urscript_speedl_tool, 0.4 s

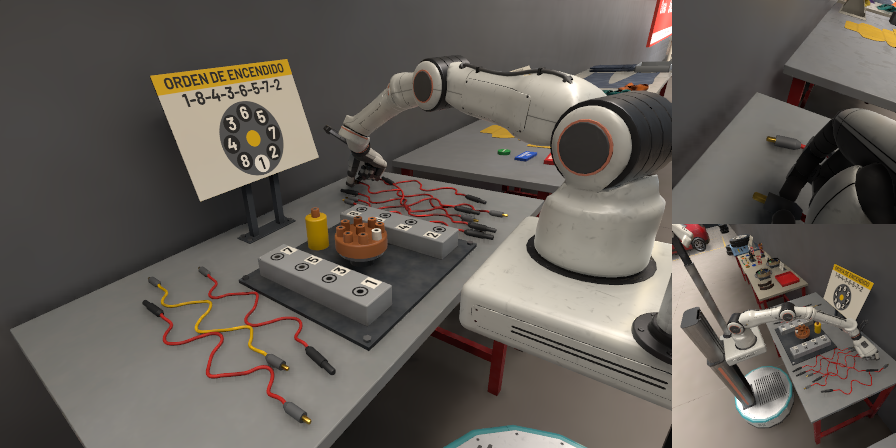R 38 490 1369, -28 93 23, 64 1 77, 0, tips 23 51 153, 26 81 156, 9 63 89, -14 59 79, -31 59 72. Base. Camera 1328, -3 43 90, 100 7 0

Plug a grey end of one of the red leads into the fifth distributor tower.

speedl(in_tool([-0.071, -0.149, -0.078, 0.25, -0.02, -0.11]), a=5)
rq_move(255)
set_thumb([0.006, 0.023, -0.017])
set_index([0.007, -0.021, -0.017])
set_middle([0.000, 0.000, 0.000])
set_ring([-0.002, 0.003, 0.000])
set_little([0.000, 0.000, 0.000])
set_base([0.000, 0.000, 0.000])
